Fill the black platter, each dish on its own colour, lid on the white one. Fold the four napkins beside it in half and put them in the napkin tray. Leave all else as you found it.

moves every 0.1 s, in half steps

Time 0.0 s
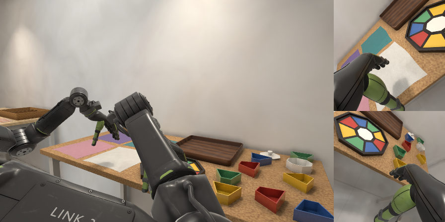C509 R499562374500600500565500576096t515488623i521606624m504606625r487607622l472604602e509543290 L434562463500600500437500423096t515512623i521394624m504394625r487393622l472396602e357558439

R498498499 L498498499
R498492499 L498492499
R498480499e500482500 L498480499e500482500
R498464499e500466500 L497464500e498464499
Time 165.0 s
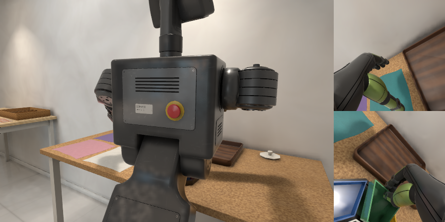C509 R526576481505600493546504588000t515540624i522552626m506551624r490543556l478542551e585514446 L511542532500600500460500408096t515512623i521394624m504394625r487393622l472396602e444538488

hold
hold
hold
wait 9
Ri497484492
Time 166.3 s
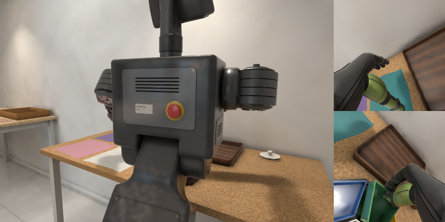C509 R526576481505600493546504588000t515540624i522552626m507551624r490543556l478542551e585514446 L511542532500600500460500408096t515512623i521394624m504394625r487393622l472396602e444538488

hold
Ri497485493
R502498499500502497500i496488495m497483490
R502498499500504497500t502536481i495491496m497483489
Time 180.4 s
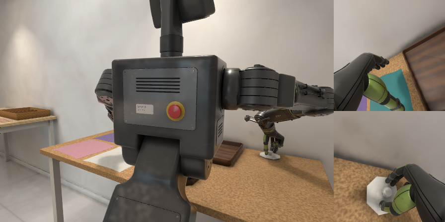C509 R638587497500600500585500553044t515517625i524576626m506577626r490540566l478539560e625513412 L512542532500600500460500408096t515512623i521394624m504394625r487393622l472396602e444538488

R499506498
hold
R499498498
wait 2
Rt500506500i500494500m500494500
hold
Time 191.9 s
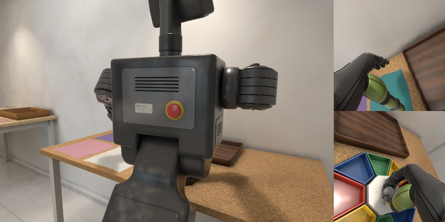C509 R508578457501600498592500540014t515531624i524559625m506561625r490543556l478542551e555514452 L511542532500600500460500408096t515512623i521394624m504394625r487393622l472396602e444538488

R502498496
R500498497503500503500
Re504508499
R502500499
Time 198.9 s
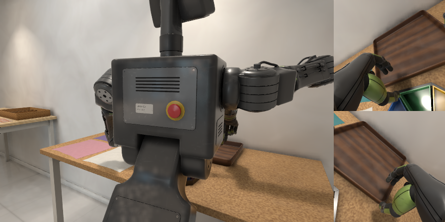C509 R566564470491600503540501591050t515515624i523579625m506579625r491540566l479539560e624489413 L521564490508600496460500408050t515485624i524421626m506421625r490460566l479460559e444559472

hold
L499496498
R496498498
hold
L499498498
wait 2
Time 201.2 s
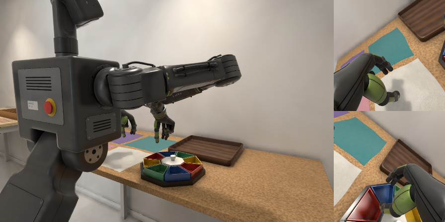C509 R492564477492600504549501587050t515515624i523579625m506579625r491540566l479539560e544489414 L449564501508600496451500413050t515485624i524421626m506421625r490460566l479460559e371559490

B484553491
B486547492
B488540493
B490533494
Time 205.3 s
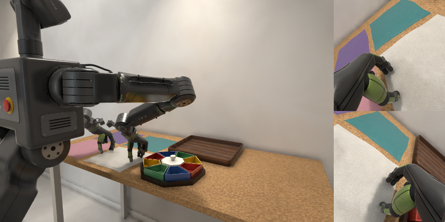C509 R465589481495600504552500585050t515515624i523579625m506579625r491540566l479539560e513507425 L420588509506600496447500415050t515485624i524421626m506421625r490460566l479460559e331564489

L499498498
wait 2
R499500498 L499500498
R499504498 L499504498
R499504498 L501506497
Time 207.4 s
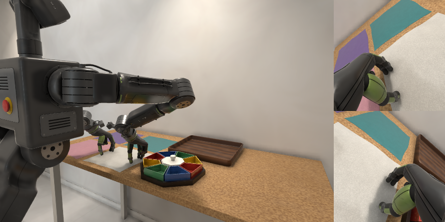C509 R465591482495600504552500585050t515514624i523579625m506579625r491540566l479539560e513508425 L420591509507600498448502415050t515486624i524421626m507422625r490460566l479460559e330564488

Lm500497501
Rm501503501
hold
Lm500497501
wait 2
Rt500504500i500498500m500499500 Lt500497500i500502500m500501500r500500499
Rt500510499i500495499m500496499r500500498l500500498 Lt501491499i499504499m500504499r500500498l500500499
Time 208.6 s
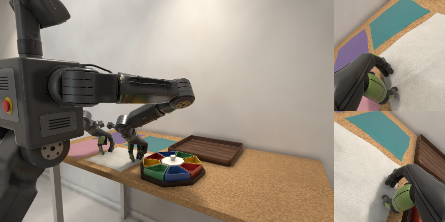C509 R465592482494600504552500585023t516533622i523570625m506571624r490540562l479539556e513508425 L420591508507600497448501415029t515474623i523430624m506430623r490460562l479460556e330565488

Rt499487502i501504500m500503501r500500502l500500502 Lt501494500i500502500m500503501r500500497l501499498
R499498498500500500500i501507501m500506502r500500502l500500504 L499498498t500498500r500500497l500500498
Ri501508501m500507502r500500502 Lt500497500i500501501m500501501r500500497l500500498
Rt499492501i500503500m500506502r500500502 Lt500497500i500502500m500502500l500500498
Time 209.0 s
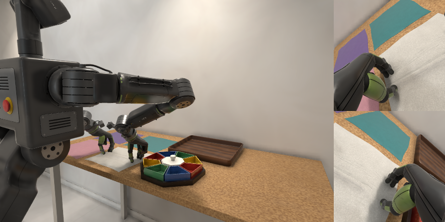C509 R465591482495600504552500585039t515521624i524577626m506573625r490540564l479539559e513508425 L420591509507600497448501415025t515472623i523431625m506431624r490460559l479460553e330565488

Rt500494501i500499500m500506502 Lm500502500r500499498l500499498
Lt500497500i500503500m500503500
Rm501506501 Li500502500r499498499
Rm501506501 Lt500499500m500502500
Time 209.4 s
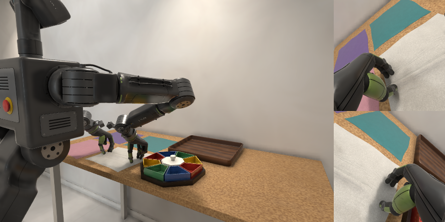C509 R464591482495600504552500585043t515517625i524575626m506575625r490540566l479539560e513508425 L420591509507600498448501415023t516470624i523433625m506433625r490459557l479459552e330565488

L499504498r500499501l500500501
R499504498 Lt500501500r500500503l500501503
Lt500501500r500501504
Rt500503499i500498499m500501500 Li500500501r500500502l501501502
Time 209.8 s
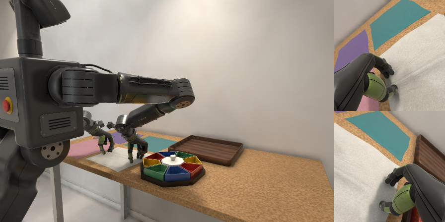C509 R465591482495600504552500585044t515517625i524575626m507576625r490540566l479539560e513508425 L420591509507600498448502415023t516471624i523433625m506433625r490459560l478460555e330565488

Rt501515498i499493499m500494499r500500498l500500498 L499504498t500502501m500500501r500500502l500500502
Rt502526494i498488498m499488497r500500497 L499506498t499503501i500499501m500499501r500500503l500500503
Rt503531491i498486497m499485496r500500497l500500497 Li501499500r500499503l500500503
Rt502523492i499487497m499485496r500500497 L498506497r500500502
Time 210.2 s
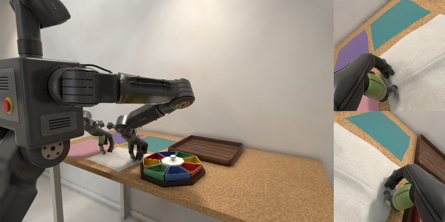C509 R464592482495600504552500585002t517545618i522561623m506564622r490540563l479540557e513508425 L420591509507600498448502415024t515472624i524433626m506434625r490458564l478460558e330565488

R499500498t500508498m500492499r500500497l501501498 L498504497r500500502l500500501
R500502500t497476508i502510503m501508504r500500502l500500502 Lt499503501
R500502500r500499503l500499503 Lt499504501r500501501l500501501
R499498498i502514504 L499498498500500500500i500501500r500501501
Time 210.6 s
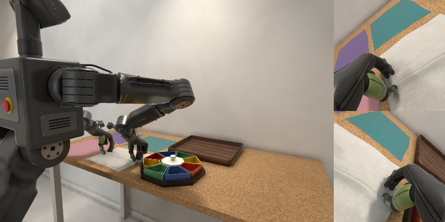C509 R465592482495600504552499585016t516534623i523565625m506565624r490539564l479539559e513508425 L420591509507600498448502415024t515472624i524432625m506433625r490459565l478461559e330565488

Rt499486503i501510502m500508503r500500502
Rt499487502i501508501m500507502 Lt499504500m501498501l501500501
Rt500488501m500507502
Rt500488501i500503500m500506502r500501501
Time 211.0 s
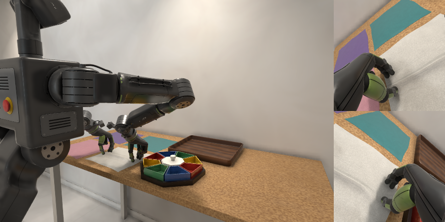C509 R465592482495600504552499585030t515526624i524574626m506568625r490540565l479539559e513508425 L420591509507600498448502415028t515476624i524433625m507433625r490459566l479461560e330565488

Ri499500500
Rt499491501i499496500m500506502 Lt500499500
Lt500498500
Ri500496499 Lm500499500
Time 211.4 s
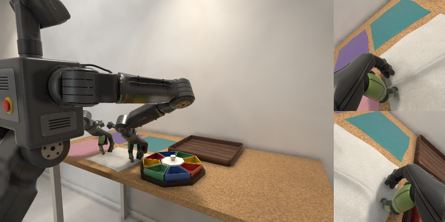C509 R464591482495600504552499585032t515523624i523570626m506569625r490540566l479539559e513508425 L420590509507600498448502415027t515475624i524433625m507432625r490459566l479461560e330565488

hold
Rt499494501i500499500 L502504499t501498500m499499500
hold
Rt499495501m501505502 L499504498
Lm500500501
Rt499496501 Lt501494500i500504500m500503501
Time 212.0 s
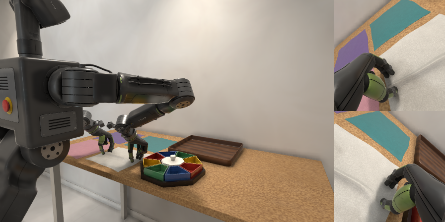C509 R464591482495600504552499585032t515523624i524569626m506570625r490540566l479539559e513508425 L420591509507600498448502415027t514475625i524433625m506432625r490459566l479461560e330565488

L500506500i500505500m500505500
Lt501493500i500505500m500506500
Lt501498500i500506500m500506500
Rt499496501 L499506498i500506500m500506500
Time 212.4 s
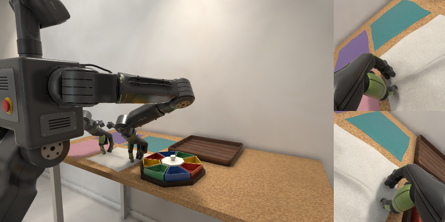C509 R464591482495600504552499585031t515523625i524569626m507570625r490540566l479539559e513508425 L421590509507600498448502415020t515472625i524439626m506435626r490459566l479461560e330565488

Rm500504502 Li499506499m500501499
Rt499497500 Li499507499
R500506496 Li500506500
R500504496t499498500
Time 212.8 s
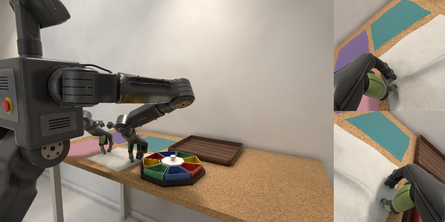C509 R464591482495600504552499585032t515522625i524569626m506570626r490540566l479539559e513508425 L421591509507600498448502415014t515470625i524447626m506435625r490459566l479461560e330565488

Lt500501500i500505500
L498506497i500506499
R501506497t499500500m500503501 Lt501488497i498505498m500505498r500500499l500500499
Rt499501500 L498506497t502475491i496511495m500512495r500500497l500500497
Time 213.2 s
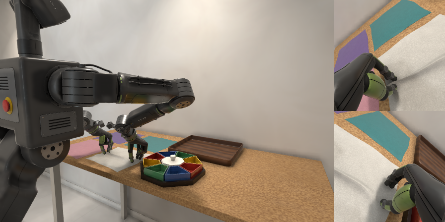C509 R464591482495600504552499585033t515522625i524569626m506570626r490540566l479539559e513508425 L421591509507600498448502415006t515467624i523452625m506438624r490459565l479461559e330565488

Lt504463483i495515491m499517492
Rt500502499m500502501 Li496515492r500500497l501500497
R501504497 L499506498m499508497r500500497
Rt500502499 Lt506473487l501499498
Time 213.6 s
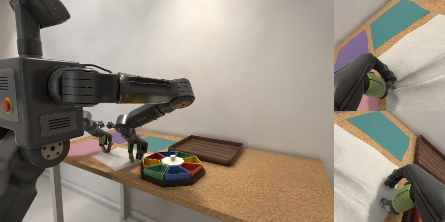C509 R464591482495600504552499585031t515524624i524569626m506571626r490540566l479539559e513508425 L421591509507600498448502415000t513458621i522451625m505446621r490459561l479460555e330565488

Rt500501500m500501501 Lt506473486i495518491r500500497l500499498
R501506497 L498506501t506472486i495519491m500509496l500500498
Lr500499497l500500498
Rm500501501 L499506498m500509496l500499498
Lt506471486m500510496r500499498l500499498
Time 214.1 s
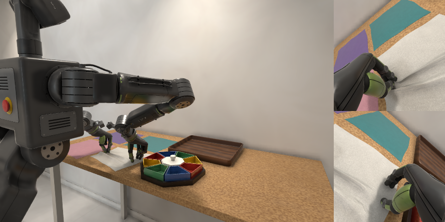C509 R464591482495600504552499585031t515524624i524569626m507570625r490540566l479539559e513508425 L421591509507600498448502415000t513458622i524452625m505447622r490459558l479459552e330565488

Lt506471485
Lm501510495r499499499l500499499
Rm500500501
R501508497 Lr499499499
Lt505471484m498511494r500499499
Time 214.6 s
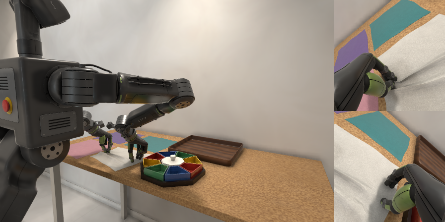C509 R464591482495600504552499585031t515524624i524569626m506570625r490540566l479539559e513508425 L421591509507600498448502415000t514457622i524452625m507447623r490458556l478458551e330565488

R500506496t500501500
hold
Lt506471485
Rt500501500m499500500
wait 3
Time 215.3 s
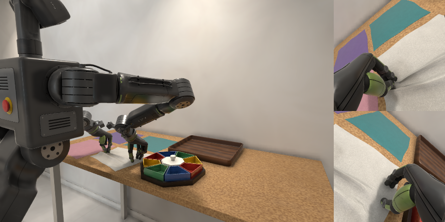C509 R464591482495600504552499585030t515524624i524569626m506570625r490540566l479539559e513508425 L421591509508600498448502415000t514457622i524452625m504447622r490457556l478458551e330565488

hold
Rt501501500
Rm500499500
hold
Rm500498501
hold
hold
Rm500498500
hold
hold
hold
hold
hold
hold
Rt499500500
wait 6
Rm499498500
hold
R500508496t499499500
L497504499
hold
hold
R501500497
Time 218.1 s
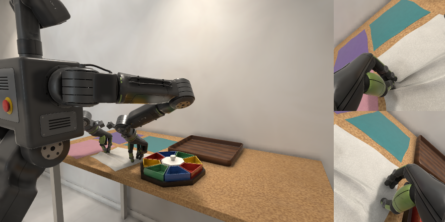C509 R464591482495600504552499585030t515524624i524569626m506569625r490540566l479539559e513508425 L421591509507600498448502415000t514457622i524452625m504447623r490457556l478458551e330565488

R500502496t500494500i500506500m500505500
R500498496499500498500t500491500i500508500m500509500
R499494494498502497500t500493500m501510500
R497492495t500494500m501508500
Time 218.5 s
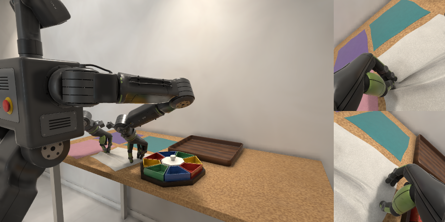C509 R464591482496600503553500585046t514517624i524577626m506578625r490540566l479539559e512508426 L421591509507600498448502415000t514457622i524452625m504447623r490457556l478458551e330565488

R494492494499500498500t500499500m500501500
R493494493
R492498491501500497500
R493502493m500499500
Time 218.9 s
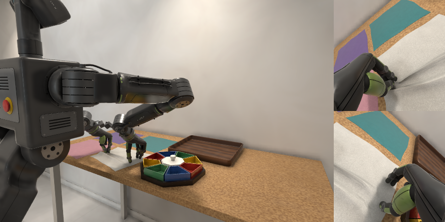C509 R463590480497600503553499585046t515516624i524577626m506578625r490540566l479539559e512508427 L421591509507600498448502415000t514457622i524452625m504447623r490457556l478458551e330565488

R497504495499500498500
R498506497
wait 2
Rt501500500
hold
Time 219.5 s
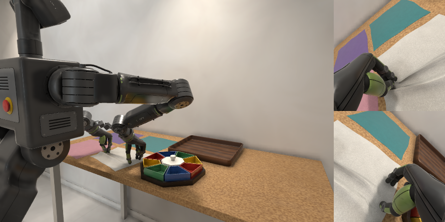C509 R463591480498600502553499585046t514516624i524577626m506578625r490540566l479539559e512509427 L421591508507600498448502415000t514457622i524452625m504447623r490457556l478458551e330565488

hold
R499502498
hold
hold
R499504498
Rt502500501
hold
R499502498
hold
hold
Rt502499500
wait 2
Rt501505500i500494500m500495500
hold
Rt500505500i500494500m500495500
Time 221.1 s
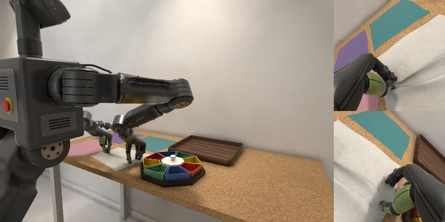C509 R463591480497600502552500585041t515518625i524573626m506574625r490540566l479539559e512508427 L421591508507600498448502415000t514457622i524452625m504447623r490457556l478458551e330565488

Rt500506500i500494500m500495500
Ri500494500m500495500
Rt501507500i500494500m500495500
Rt501502500i500494500m500495500
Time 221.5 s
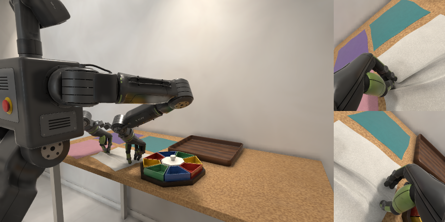C509 R463591479497600502552500585033t514519625i524565626m506568625r490540566l479539559e512508427 L421591508507600498448502415000t514457622i524452625m504447623r490457556l478458551e330565488

R501502502t501502499i500494500m500495500
Ri500494500m500495500
Ri500494500m500495500
Ri500493500m500495500
